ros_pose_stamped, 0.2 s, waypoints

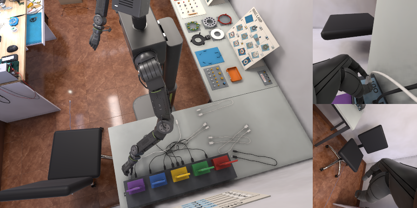R 337 -340 1039, 39 -18 -90, 42 91 0, 15, tips 13 20 105, 13 59 105, 6 37 62, -8 34 55, -18 33 50. L 366 579 820, 7 71 -70, -100 5 -5, 6, tips 12 -26 104, 13 -52 105, 6 -38 55, -8 -35 48, -18 -34 44. Base. Camera 187 657 2103, -11 -36 -93, -95 32 -1
right_pose: {position: {x: 0.3367, y: -0.3400, z: 1.0392}, orientation: {x: 0.211, y: 0.952, z: -0.046, w: 0.215}}
right_gripper: {position: 0.0154}
right_thumb: {thumb_x: 0.0129, thumb_y: 0.0197, thumb_z: 0.1047}
right_index: {index_x: 0.0128, index_y: 0.0589, index_z: 0.1050}
right_middle: {middle_x: 0.0056, middle_y: 0.0366, middle_z: 0.0620}
right_ring: {ring_x: -0.0080, ring_y: 0.0336, ring_z: 0.0551}
right_little: {little_x: -0.0180, little_y: 0.0332, little_z: 0.0496}
left_pose: {position: {x: 0.3660, y: 0.5788, z: 0.8203}, orientation: {x: -0.641, y: 0.661, z: 0.252, w: 0.296}}
left_gripper: {position: 0.0059}
left_thumb: {thumb_x: 0.0120, thumb_y: -0.0261, thumb_z: 0.1037}
left_index: {index_x: 0.0131, index_y: -0.0517, index_z: 0.1052}
left_middle: {middle_x: 0.0055, middle_y: -0.0375, middle_z: 0.0547}
left_ring: {ring_x: -0.0084, ring_y: -0.0353, ring_z: 0.0481}
left_little: {little_x: -0.0180, little_y: -0.0344, little_z: 0.0437}
base: {forward: 0.0000, left: 0.0000, turn_left: 0.000}

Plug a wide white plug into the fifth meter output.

right_pose: {position: {x: 0.3368, y: -0.3400, z: 1.0392}, orientation: {x: 0.211, y: 0.952, z: -0.046, w: 0.215}}
right_thumb: {thumb_x: 0.0130, thumb_y: 0.0197, thumb_z: 0.1047}
right_index: {index_x: 0.0128, index_y: 0.0586, index_z: 0.1050}
right_middle: {middle_x: 0.0055, middle_y: 0.0365, middle_z: 0.0614}
right_ring: {ring_x: -0.0080, ring_y: 0.0336, ring_z: 0.0547}
right_little: {little_x: -0.0176, little_y: 0.0333, little_z: 0.0489}
left_pose: {position: {x: 0.3676, y: 0.5840, z: 0.8198}, orientation: {x: -0.642, y: 0.661, z: 0.252, w: 0.296}}
left_gripper: {position: 0.0000}
left_thumb: {thumb_x: 0.0130, thumb_y: -0.0323, thumb_z: 0.1020}
left_index: {index_x: 0.0140, index_y: -0.0457, index_z: 0.1035}
left_middle: {middle_x: 0.0055, middle_y: -0.0376, middle_z: 0.0549}
left_ring: {ring_x: -0.0086, ring_y: -0.0357, ring_z: 0.0473}
left_little: {little_x: -0.0177, little_y: -0.0344, little_z: 0.0438}
base: {forward: 0.0000, left: 0.0001, turn_left: 0.000}
